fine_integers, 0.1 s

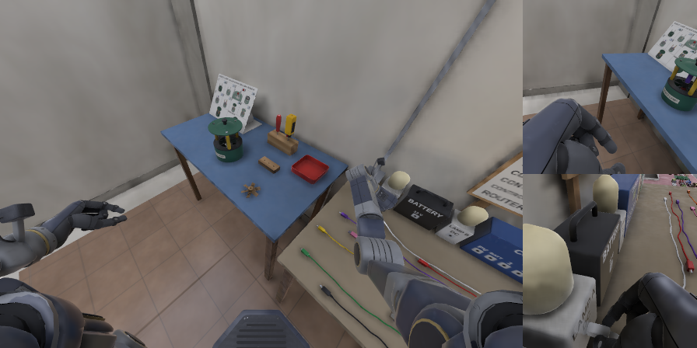R 559 -533 43, 36 -42 -83, -75 -66 1, 3, tips 17 34 125, 16 59 125, 7 45 62, -11 43 56, -22 42 51. L 361 382 261, 44 -56 -70, -78 -62 0, 5, tips 15 -32 124, 16 -60 124, 6 -43 73, -10 -40 65, -21 -39 59. Base. Head 0 46. Camera 112 0 673, 70 0 -72, 0 -100 0
55906,-53253,4269,25446,-11498,7688,344,1687,3371,12490,1572,5930,12530,680,4501,6250,-1052,4322,5592,-2208,4196,5065,36147,38157,26080,23590,-11372,9939,478,1538,-3188,12356,1570,-5983,12447,621,-4350,7299,-984,-4011,6501,-2120,-3919,5889,0,0,0,-6,7989

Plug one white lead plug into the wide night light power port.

55889,-53242,4267,25442,-11511,7692,700,1687,3071,12390,1572,6230,12530,675,4507,6248,-1073,4344,5576,-2169,4195,5052,36144,38148,26084,23588,-11372,9946,525,1438,-2988,12456,1470,-6383,12547,621,-4350,7399,-984,-4011,6601,-2120,-3920,5989,-11,-4,0,-2,7986
